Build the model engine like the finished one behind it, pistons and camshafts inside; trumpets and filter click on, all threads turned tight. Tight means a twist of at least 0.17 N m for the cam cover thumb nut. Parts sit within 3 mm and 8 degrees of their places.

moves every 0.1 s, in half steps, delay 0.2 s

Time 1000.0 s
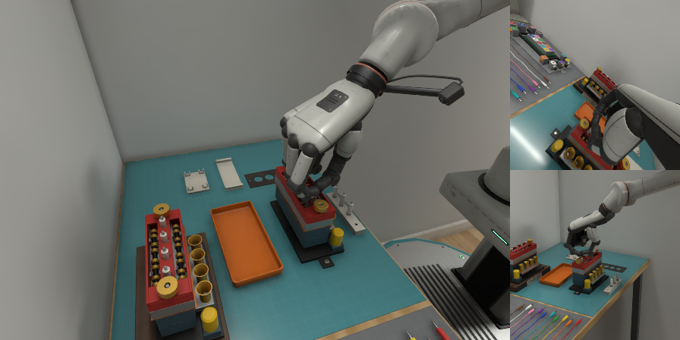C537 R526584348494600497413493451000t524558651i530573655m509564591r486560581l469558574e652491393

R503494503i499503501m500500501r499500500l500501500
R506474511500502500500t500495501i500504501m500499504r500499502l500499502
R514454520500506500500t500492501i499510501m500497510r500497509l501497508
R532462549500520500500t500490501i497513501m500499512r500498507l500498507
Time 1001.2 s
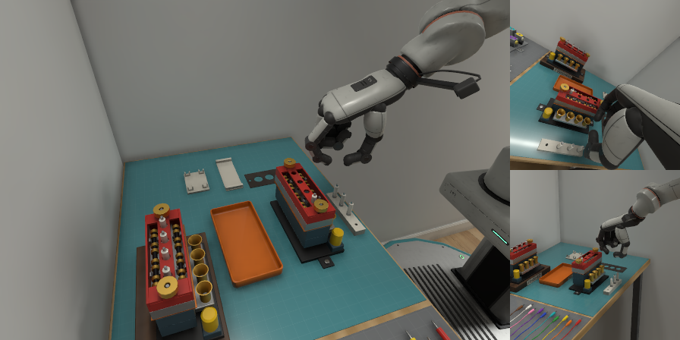C537 R544589376494600499400494505009t524545654i525589657m509561605r486557594l469556583e675488399

R510556515502514499500i499499499
R505544506503506500500
R503522503
Ri500499500
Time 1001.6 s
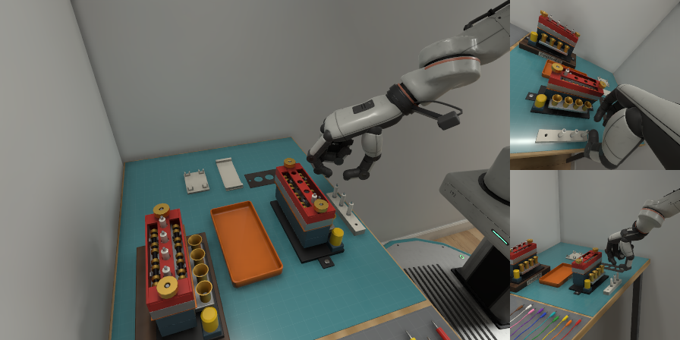C537 R547601379495600501402495517008t524545654i525588656m509561605r486557594l470555584e672488398

hold
hold
R502512499
R502526499
R503528500
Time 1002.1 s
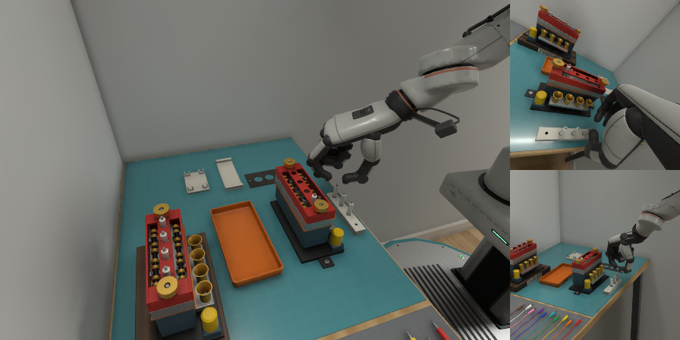C537 R547601380495600501402494517008t524546654i525588657m509561605r486557594l470555584e671488398

R503520500
hold
hold
hold
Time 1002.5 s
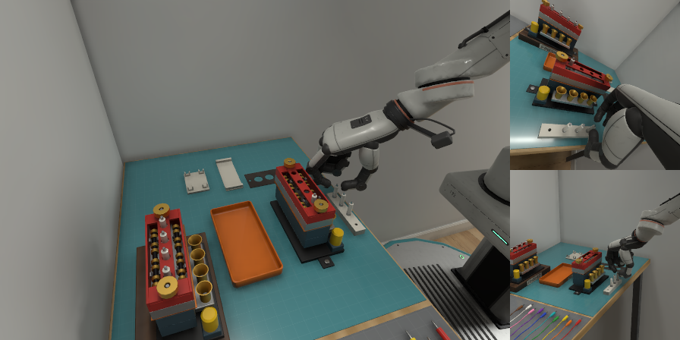C537 R547607379495600501402495517008t524546654i525588657m509561605r486557594l470555585e669488397

Rt500504500i500495500
R500500500
Rt500504500i500495500
Rt500503500i500495500
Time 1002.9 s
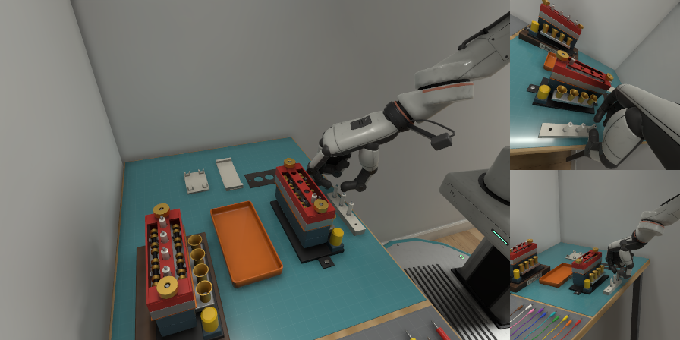C537 R547607379495600501402495517003t524548654i525584657m509561605r486557594l470555585e669488397

Rt500503500i500495500
Rt500503500i501495500
Rt500504500i501494500
Rt501501499i501497498r500500499
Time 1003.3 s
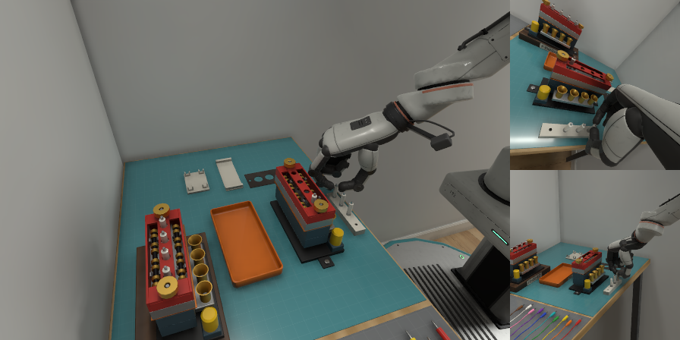C537 R547607379495600501402495517000t524551655i526579657m509561605r486557594l470555585e669488397

Rt501506496i501494495m500501497r500501496l500501497
Rt502510494i502490493m500499495r500500496l501500496
R501496502t502511495m500500495r500500496l501501496
R501490502i502490495m500500495r500500496l501501496
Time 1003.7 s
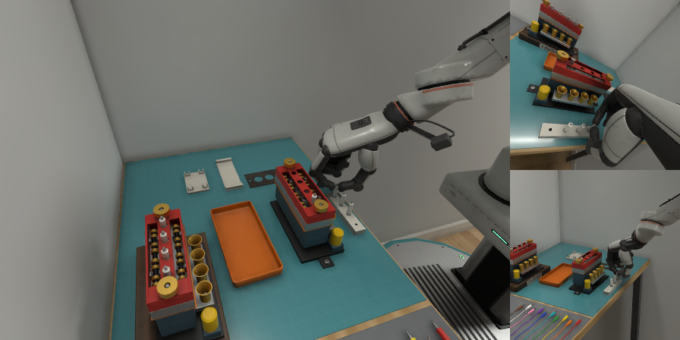C537 R547607379495600501402495517000t524553654i526577656m509562602r486557591l470556582e669488397

R501482502m500500495r500500496
R501478502m500500496r500501496l500501497
R500464500m500500496r500501496l500501497
R497446497499502498500m500500496r499501496l500501497
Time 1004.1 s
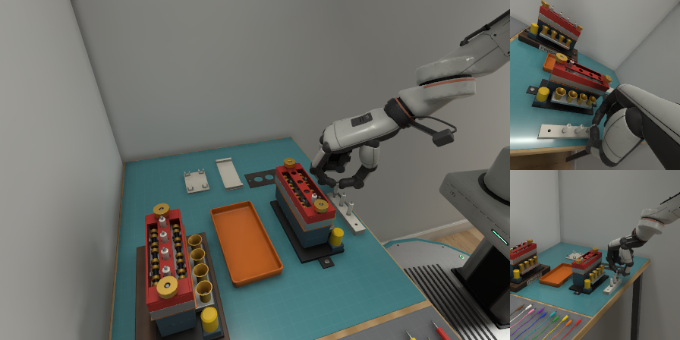C537 R547604379495600501402495517000t525553654i527577656m509561596r486557586l470557577e670488398

R487424485499506498500m500501496r499501496l500501497
R472408469500508500500
R452408451500510500500m500502498r500502498l500501498
R440426436502512499500
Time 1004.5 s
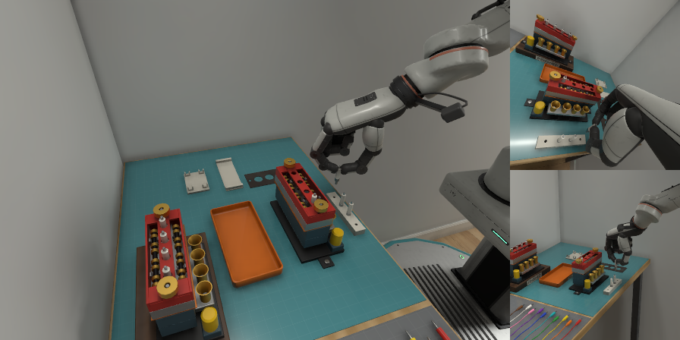C537 R543588376495600501402494521000t525553654i527577656m509562591r486558581l469559574e674488398

R433448431502512499500
R437472435500510500500r499502499
R448496447
R465518464498502501500
